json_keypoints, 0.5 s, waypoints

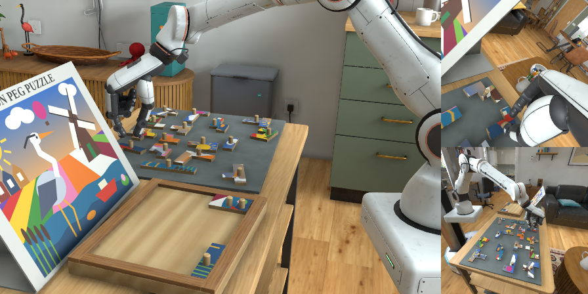R 715 -335 822, 1 0 -100, 99 14 1, 4, tips 21 48 177, 22 84 179, 9 62 105, -14 57 94, -31 56 84. Base. Camera 555 983 1301, -5 -93 -37, -100 4 3
{"arm": {"points": [713.5, -334.6, 942.3, 703.2, -336.2, 822.2, 726.5, -332.9, 822.4], "thumb": [21.2, 48.2, 176.9], "index": [22.3, 84.3, 178.6], "middle": [9.0, 61.7, 105.4], "ring": [-14.3, 57.0, 93.5], "little": [-30.6, 55.7, 84.4]}, "base": [0.0, 0.0, 0.000]}

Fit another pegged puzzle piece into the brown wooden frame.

{"arm": {"points": [712.3, -335.2, 919.2, 701.7, -336.6, 799.1, 725.3, -333.5, 799.3], "thumb": [21.8, 47.9, 177.0], "index": [23.0, 84.8, 178.7], "middle": [8.9, 62.0, 104.9], "ring": [-14.3, 56.9, 93.6], "little": [-30.2, 55.6, 84.0]}}
